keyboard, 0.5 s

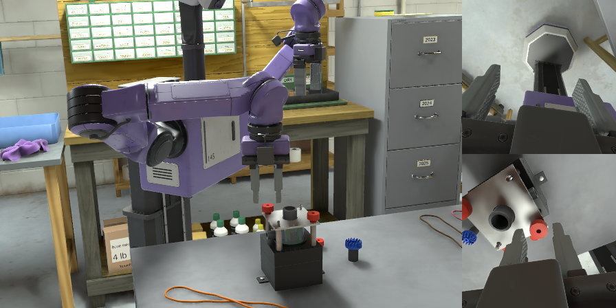R 59 379 1062, 0 100 -1, -100 0 8, 35. L 205 228 1512, 0 100 0, -51 0 -86, 94. Base. Camera 550, -1 26 97, 100 4 0

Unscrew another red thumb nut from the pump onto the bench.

R> d1 f20
